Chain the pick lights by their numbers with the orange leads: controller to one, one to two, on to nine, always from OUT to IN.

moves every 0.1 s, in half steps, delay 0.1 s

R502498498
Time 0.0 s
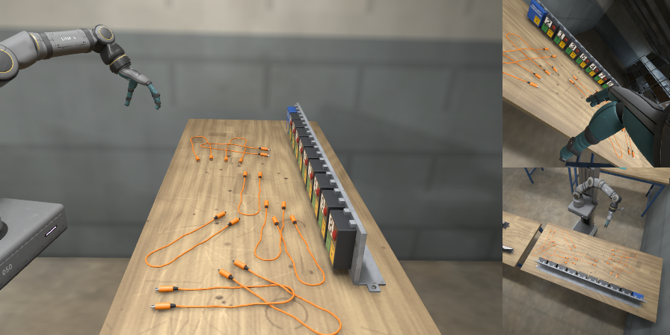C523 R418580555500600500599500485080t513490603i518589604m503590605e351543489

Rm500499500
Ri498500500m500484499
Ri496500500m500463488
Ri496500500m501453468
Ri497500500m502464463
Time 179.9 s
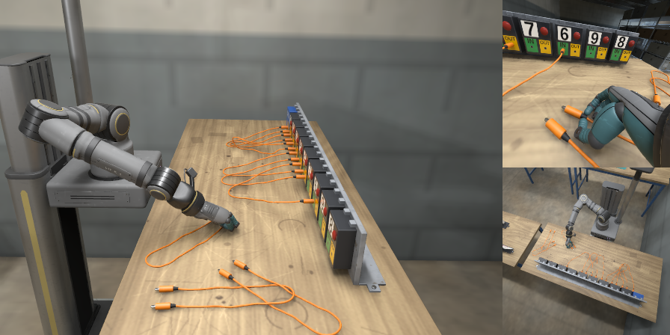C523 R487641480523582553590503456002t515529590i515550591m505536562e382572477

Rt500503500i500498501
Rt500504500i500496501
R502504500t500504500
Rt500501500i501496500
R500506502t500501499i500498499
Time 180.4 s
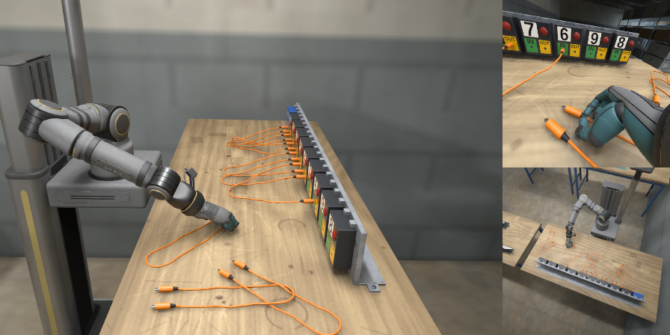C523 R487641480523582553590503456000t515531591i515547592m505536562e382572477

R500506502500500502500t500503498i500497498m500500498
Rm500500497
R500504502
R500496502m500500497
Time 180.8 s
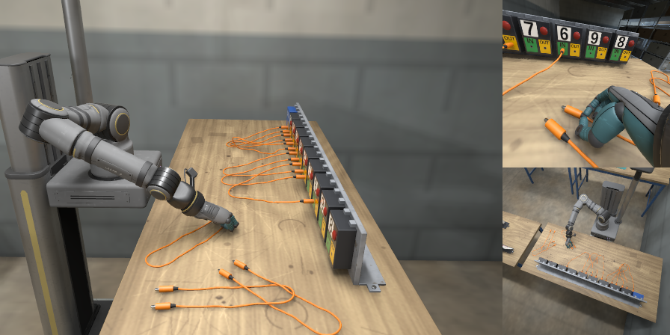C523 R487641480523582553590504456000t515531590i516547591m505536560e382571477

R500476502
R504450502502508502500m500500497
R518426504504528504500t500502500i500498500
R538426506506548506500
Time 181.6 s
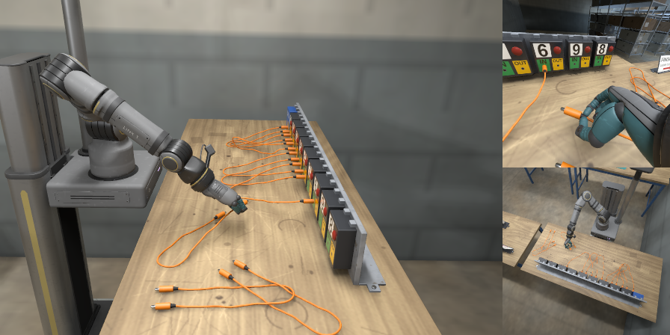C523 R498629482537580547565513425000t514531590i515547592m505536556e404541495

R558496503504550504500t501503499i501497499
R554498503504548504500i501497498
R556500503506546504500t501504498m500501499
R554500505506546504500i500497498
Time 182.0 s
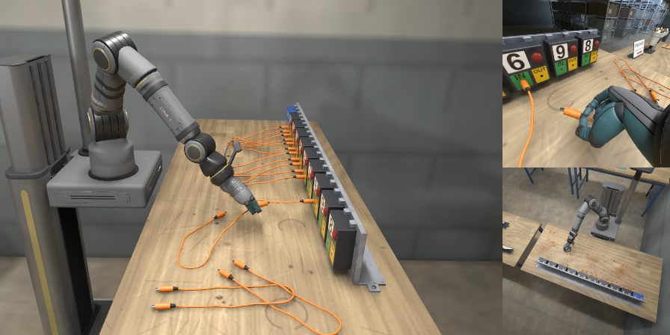C523 R509629483549579537539518410000t515531590i516547592m505536556e423535514

R554502505506544504500
R560504507504544504500
R572510507504544506500
R578514509504540506500
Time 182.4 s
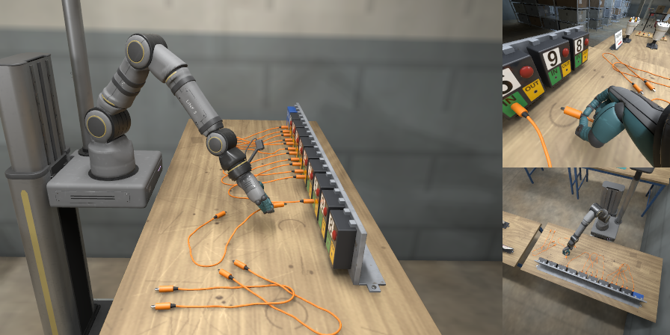C523 R520629484556579526513523403000t515531590i516547591m505537555e438540531

R570516509502530504500
R552516508500518502500e542544526
R528510504500508500500e522524508
Rt500503499
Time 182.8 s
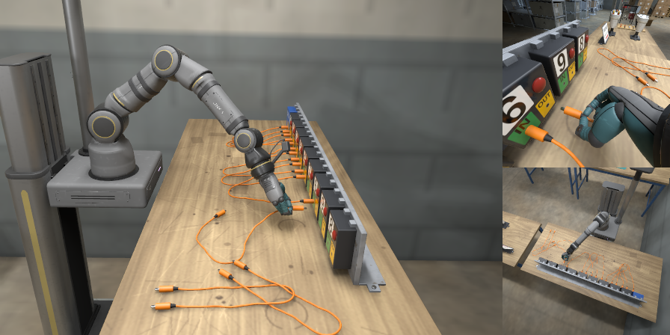C523 R531631485558579518496524403000t515531590i516547591m505537555e447548538

R502502498t500502499i500498499
Rm500500501
hold
hold
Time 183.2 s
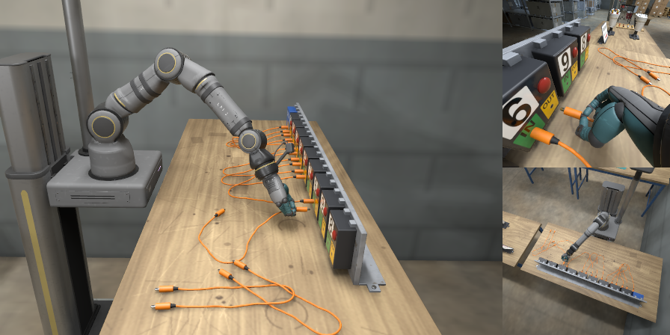C523 R532631485558579517496525403000t514531590i515547591m506537556e447548538

hold
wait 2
R498498498
hold
hold
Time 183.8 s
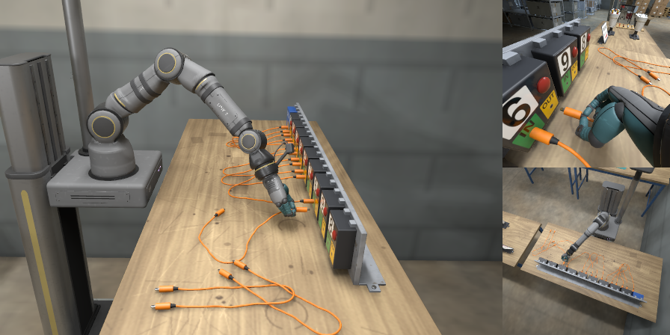C523 R532631485558579517496525403000t514531590i515547591m506537556e447548538

hold
R512498500
R522496502498502498500
R524498504
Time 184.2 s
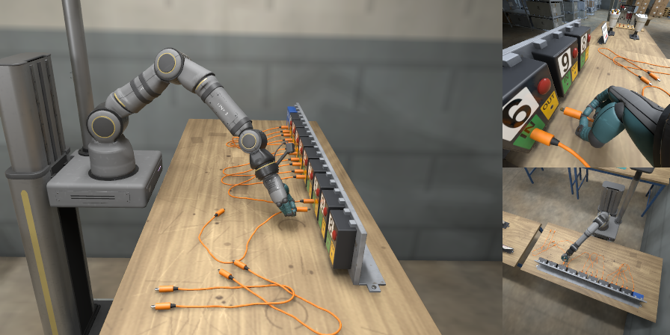C523 R533631485559579517495524403000t514531590i515547591m506537556e448549538

R520498504
R516500502500498498500
R514498500500496496500
R514500500
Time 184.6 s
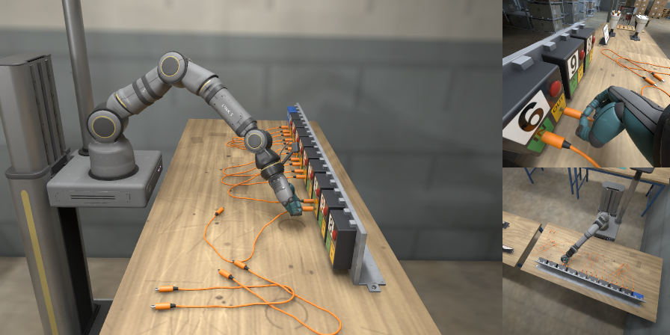C523 R536631485559579517496524403000t514531590i515547592m506537556e449551538

R516498502
R520500504500498498500
R524500506
hold
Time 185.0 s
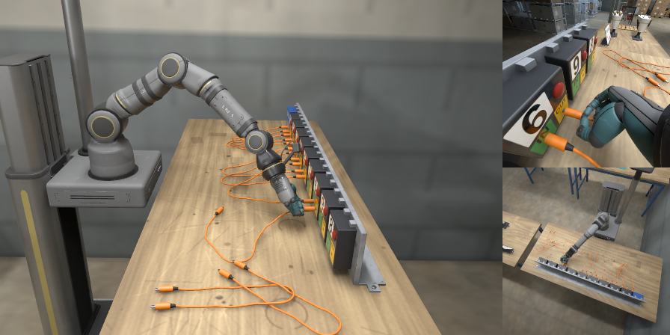C523 R538631485560578517497524403000t513532589i515548591m506537556e450552538

Rt502503499i501496499
hold
R516498506500498500500m500500499
R510498504
R504496502
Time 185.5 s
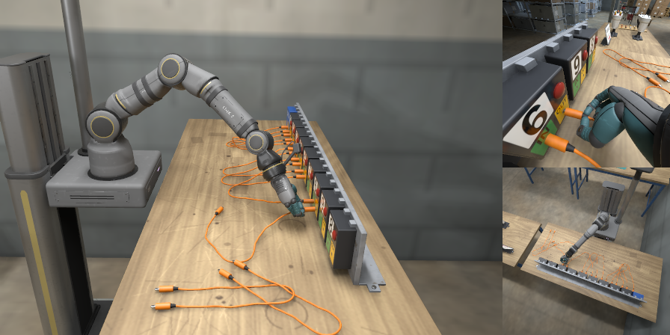C523 R538631485560578517497524403000t513532589i516548591m506537556e450552538

hold
R504498502
hold
hold
hold
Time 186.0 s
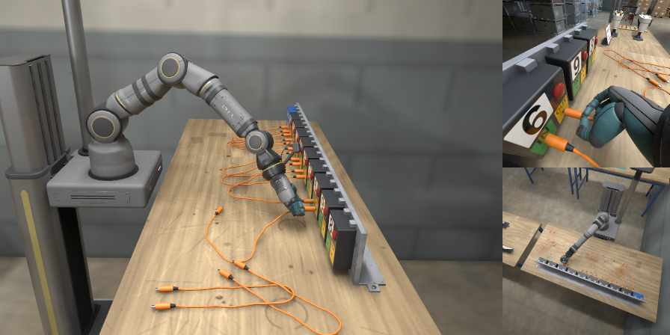C523 R538631485560578518497524403000t514532590i516547591m506537555e449551537

R506500504500500498500t502505498i501494498m500500499
R506500506500500496500t502506498i501493497m500500498
R510500508
R516500508
R522500508
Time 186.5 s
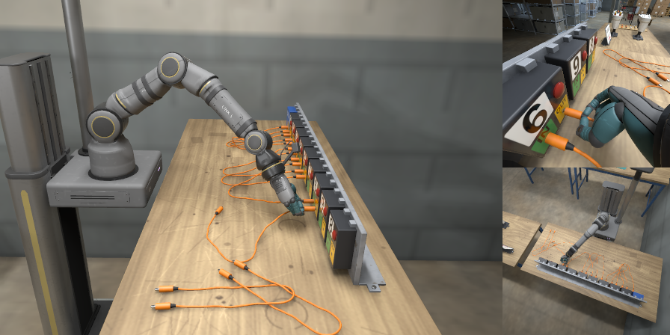C523 R538631485561577517497524403000t514532590i516547591m506537554e449551538

R526500508
hold
hold
hold
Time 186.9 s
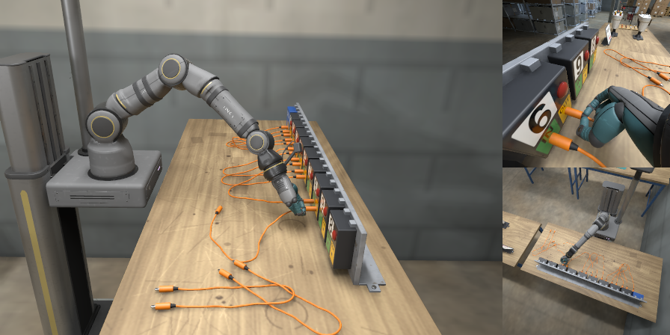C523 R539631486561577517497524403000t514532590i516547591m506537553e450552538

hold
R508500502
R500498500
R498498500
hold
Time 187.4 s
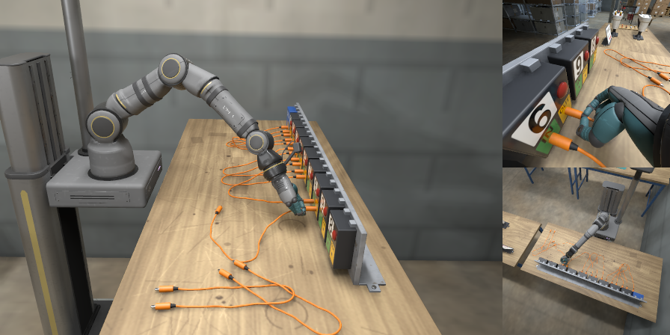C523 R539631486562577517497524403000t514532590i516547591m506537553e449551538

R500500500
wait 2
Rt501504498i501496498
R498496500t500496501i499504500m500500503
R486484498t499487501i498513500m500499507
R470470498500498500500t499484501i497516500m500499507
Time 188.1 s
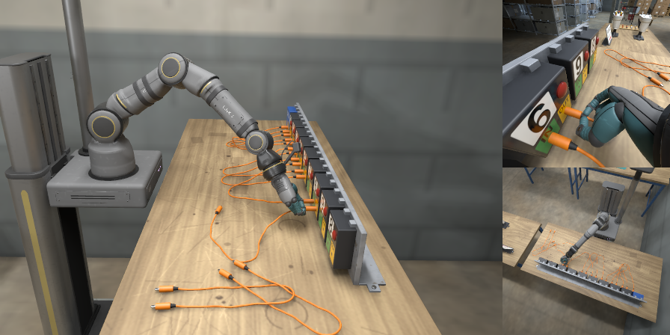C523 R538631486561577518498524403000t514531591i515549592m506537555e449551538

R440456497498490500500t499486501i498513500m500500506
R414452495496482500500
R408466495494472500500t500497499
R416484495494464500500
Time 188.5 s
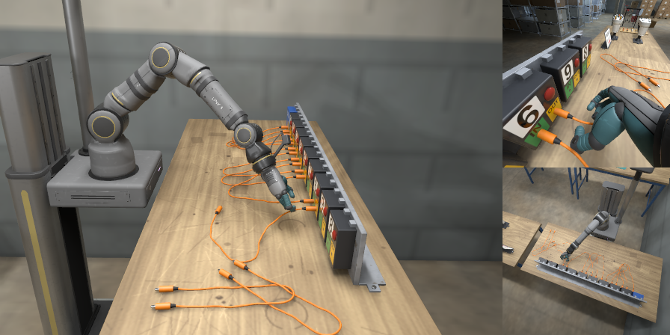C523 R527623485560577520505522403022t513515592i513564592m506537562e438539535

R426498495492460498500
R430500495492458498500
R434500497490460498500
R440500497492462498500
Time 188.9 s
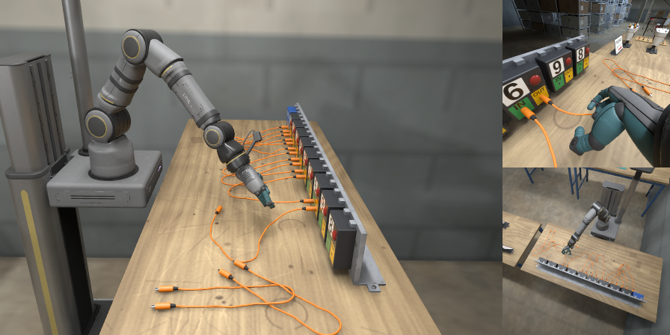C523 R513623485555578531528517406023t513515591i513564592m506537562e423533521

R444502497492464498500
R446504495494464498500
R440506495494460498500
R430506495492454498500
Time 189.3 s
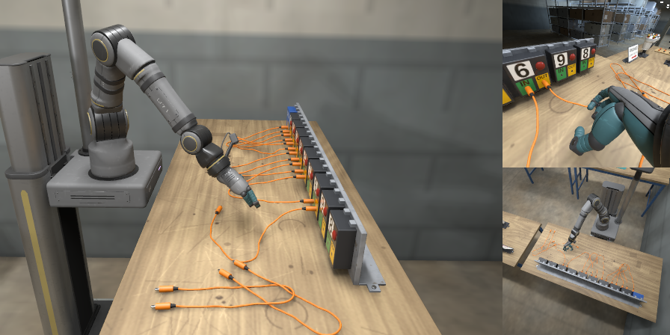C523 R502624484547580538549512413023t513515591i513564592m506537562e409533507

R420504493490450496500
R414510491490452494500
R410522491492458494500
R418532493494468496500
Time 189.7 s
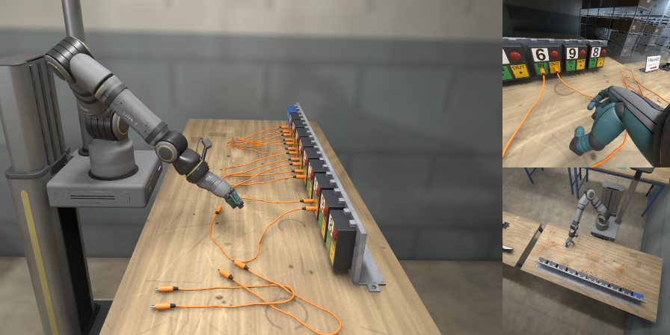C523 R488626484537581545572506431023t513515591i513564592m506537562e384545491

R436532495498478498500
R460526498
hold
hold
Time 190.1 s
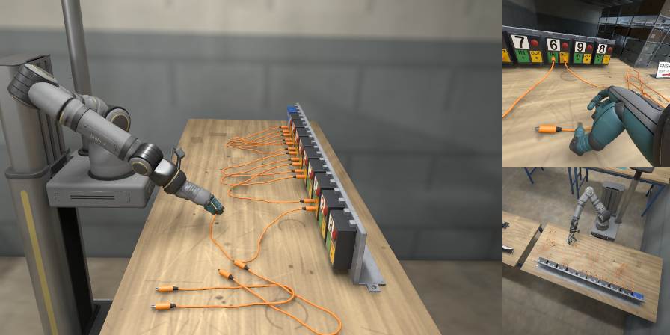C523 R477631483532582548580503440023t513515591i513564592m506537562e372555488

R500502500500500500500
hold
hold
hold
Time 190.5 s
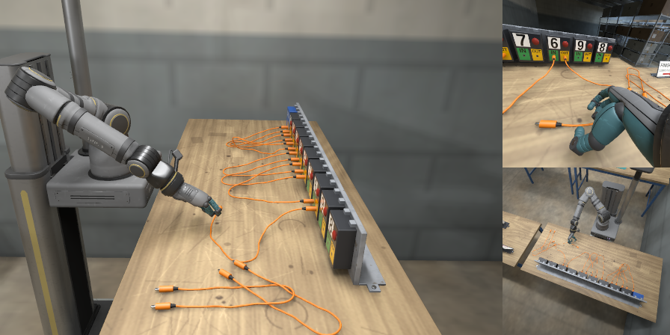C523 R476631483532582548580503440023t513515591i513564592m506537562e372556488

hold
hold
R504500502
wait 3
R502502502500498500500i500499500
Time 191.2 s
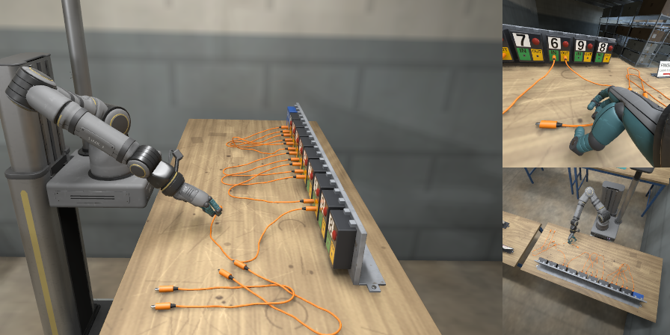C523 R476631483532582548580503440023t513515591i513564592m506537562e372555488

R506508512500486500500t501505500i501495500
R510514522500472500500
R516522532500460500500i501495500
R518530538500452500500i500495500
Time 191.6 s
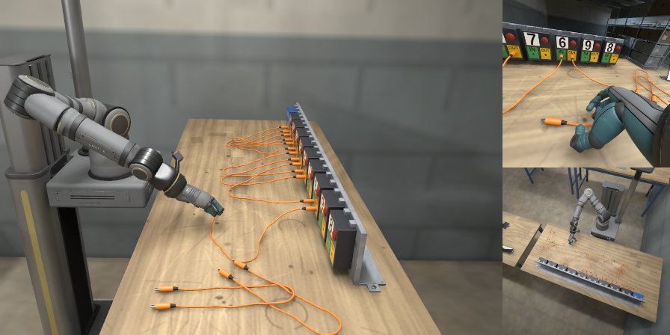C523 R477634486525582552588503452016t514519591i514559592m506537562e371564483

R518534540500452502500t500502500i500495500
R516534536500458502500t500502500i501495500
R510530524500474500500t500503500i501495500
R506524510500488500500t500503500i500495500
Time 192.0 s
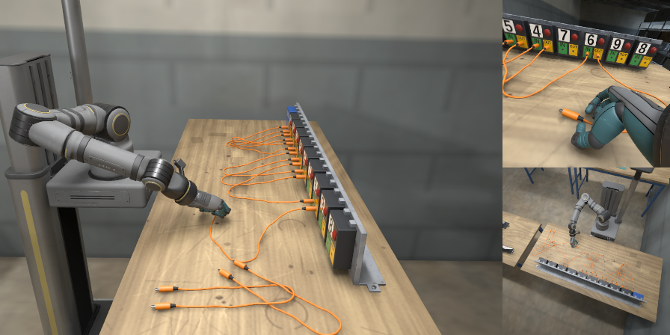C523 R480640493511582556597504476010t514522591i515553592m506537562e375576478

R502514502t500503500i500495500
Rt500503500i500495500
Rt500503500i500495501
Rt500504500i500496501
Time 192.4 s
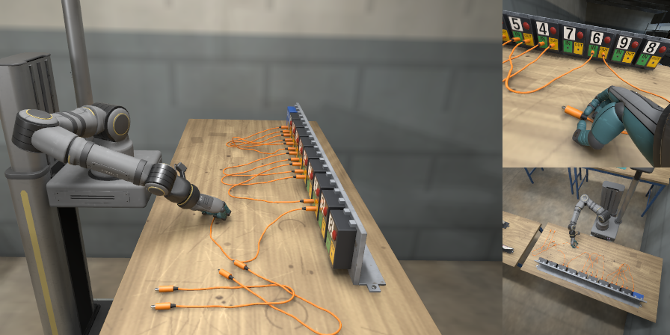C523 R480641493510582556597503477004t515525591i515547591m506537562e376578477

Ri501496500
Rt500503500i501496500
hold
Rt500501499i500499499
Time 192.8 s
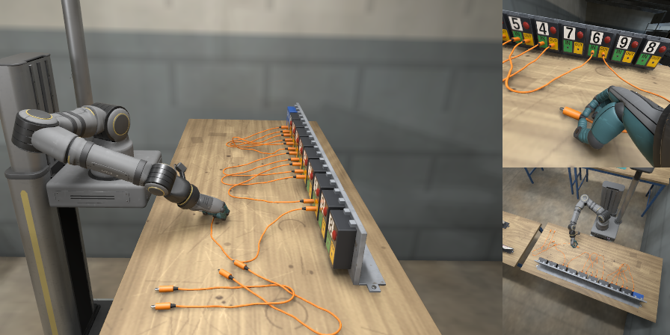C523 R480641493510582556597503477000t515528591i516544592m506537562e376577477

Rt500504498i500497498m500500497
R502500502
R500480502
R504456502500506502500m500500497
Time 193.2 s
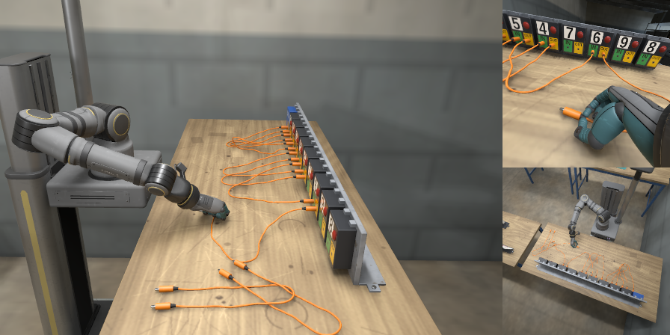C523 R480640493510582556597504477000t515529590i516544591m506537560e375577477

R520428504502526504500t500503499
R542418508502546506500t500502499i500498499m500500497
R572440519504562510500m500500499e589336561
R594472531506570510500e647326593
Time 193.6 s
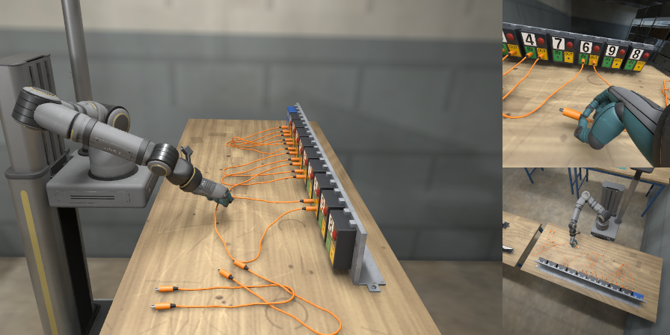C523 R486628494520582554589508456000t515528590i516544591m506537557e381557483

R592492533506562508500e659352615
R570494531504550504500
R550494526502540502500
R540496526502536502500t500503499i501497499
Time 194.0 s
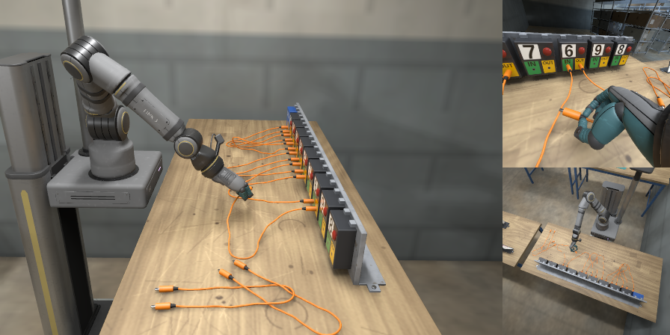C523 R500627500533581548569514429000t515528590i516544591m506537557e406536503

R540496524502534502500
R536496526502534502500i500498499
R532494528502532502500
R528496528502532502500
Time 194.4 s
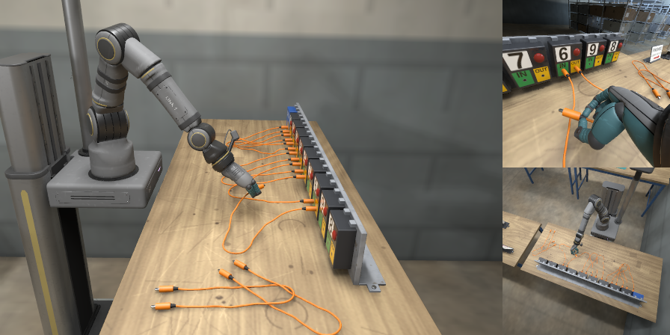C523 R507627504541581542553516417000t515528590i516544591m506537557e419531521

R528498528502530502500i500497499
R526500528502530502500
R530500530504532504500
R538500534504538502500
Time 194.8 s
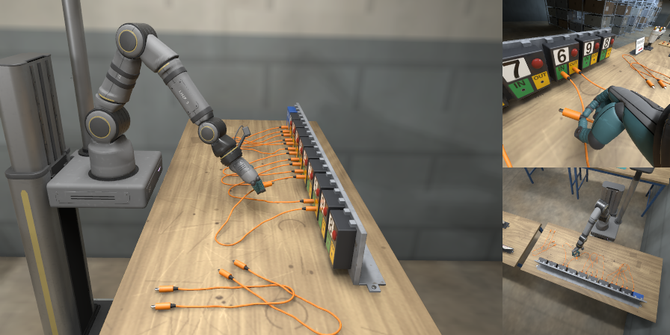C523 R512627509548580536536519409000t515528590i516544592m506537557e426531537

R546500538504544502500e543540628
R552498542504546500500t500504499e539552628
R558504539504544500500i501496498m500500499
R566514539504540500500
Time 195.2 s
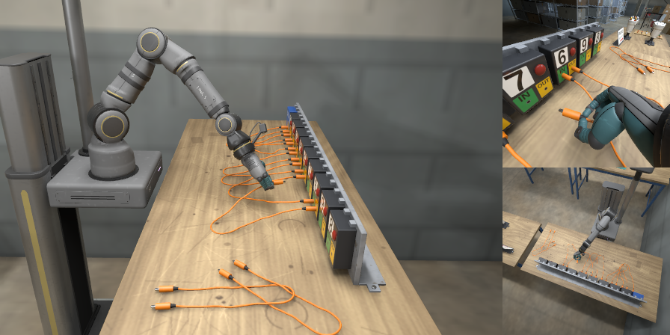C523 R521627516555580525510523403000t514529591i516544592m506537557e433540558

R562524531504530500500
R552526523502518500500t501504498m500500499
R532518512
R514508504500504500500
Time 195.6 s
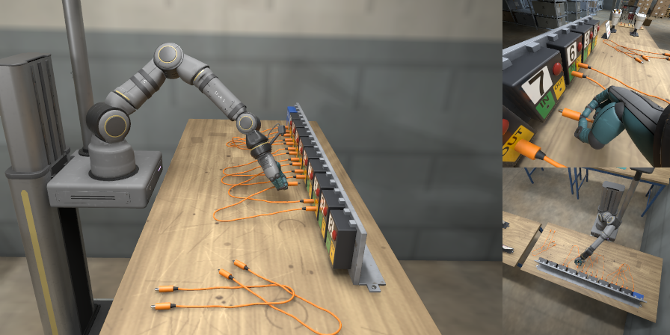C523 R530631520558580518497524403000t515529591i516544592m506537555e440550567

Rt500503499i500497499
R500500498m500500501
hold
Ri501497498m500500502
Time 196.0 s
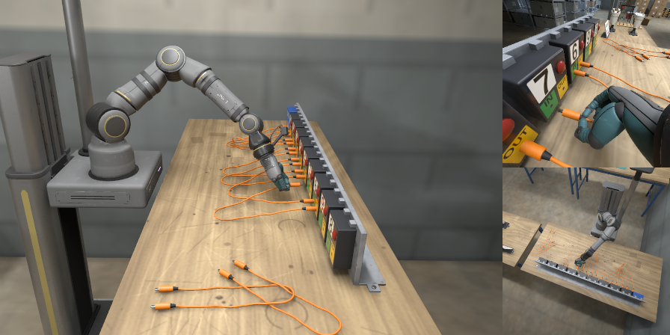C523 R531631520558579517496524403000t514528591i516544592m506537556e440551567

hold
hold
hold
hold
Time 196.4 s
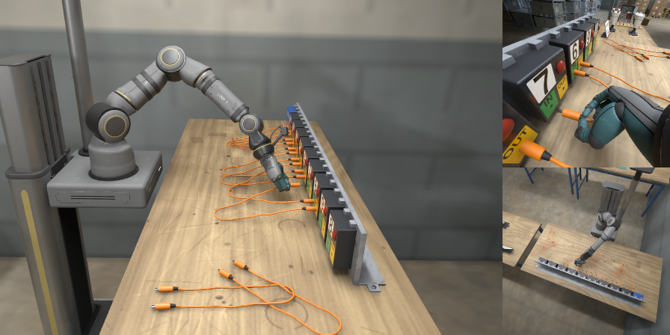C523 R531632520558579517496524403000t514528591i516544592m506537557e441551567

R500498498
R500498496
hold
R500498498
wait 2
R508498498500504502500
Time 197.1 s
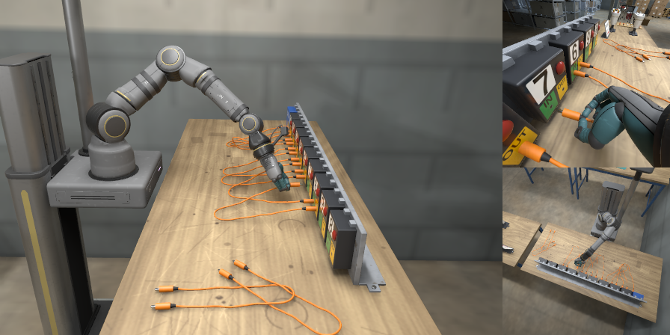C523 R531631520558579517496524403000t514528591i516544592m506537557e440551567

R516498498500510504500
R522500500
R520500500
R516500500
